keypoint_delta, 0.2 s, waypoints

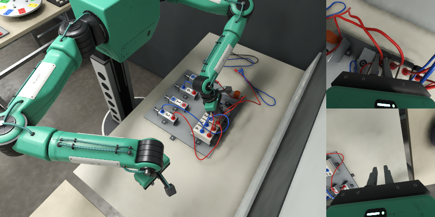R -35 742 221, 2 100 0, -69 1 -73, 20. L 279 878 573, 53 82 -19, -35 1 -94, 11. Base. Camera 956, 0 82 57, 100 1 0

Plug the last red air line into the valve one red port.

R500500500 L499499500495500485506500513 B500500500
